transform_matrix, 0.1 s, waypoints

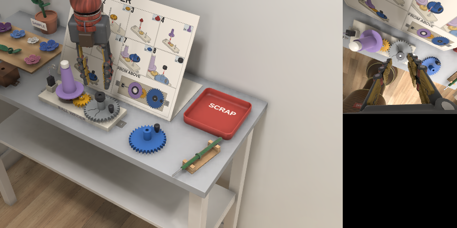R 597 -162 139, 0 0 -100, 28 -96 0, 44. Base. Camera -199 -692 873, 68 27 -68, 37 -93 0
matrix: 0.960 0.279 -0.004 0.597 0.279 -0.960 -0.001 -0.162 -0.004 0.000 -1.000 0.139; gripper: 0.044
base: 0.000 0.000 0.000

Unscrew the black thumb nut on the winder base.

matrix: 0.998 -0.057 0.000 0.598 -0.057 -0.998 0.003 -0.162 0.000 -0.003 -1.000 0.126
base: 0.001 0.000 0.000
